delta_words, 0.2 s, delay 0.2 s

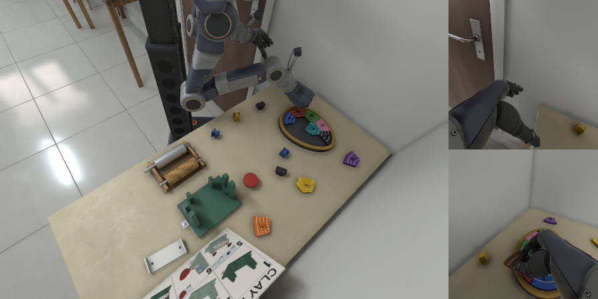R 359 634 619, 33 84 44, 79 0 -61, 3, tips 16 34 125, 16 60 126, 6 44 71, -10 40 63, -21 39 57. L 224 574 840, 70 69 -19, -26 0 -97, 96, tips 15 12 123, 21 -106 124, 4 -106 125, -13 -107 122, -28 -104 102. Base. Camera 1522, 5 87 50, 100 -5 0

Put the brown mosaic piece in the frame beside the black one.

R right 9 near 25 tipnear 1 cw 18 close 3t500503499i501497499m500500500r500500500l500500500 L right 0t500500500i500500500m500500500 B500500500
